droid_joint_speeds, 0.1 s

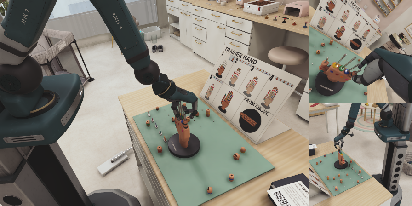R joints -6 31 131 -19 0, 519 67 197, 0 0 -100, 99 11 0, 15, tips 15 25 124, 15 69 126, 6 43 73. Torso joints 718. Base. Camera 465 -512 685, -7 81 -58, 99 0 -12

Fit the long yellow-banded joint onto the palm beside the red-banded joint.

[-0.05, -0.59, -0.02, 0.62, 0.04, 0.84, 0.000, 0.000, 0.000, 0.000, 0.000, 0.000, 0.000, 0.000, 0.000, -0.001, 0.000, 0.000, 0.00]
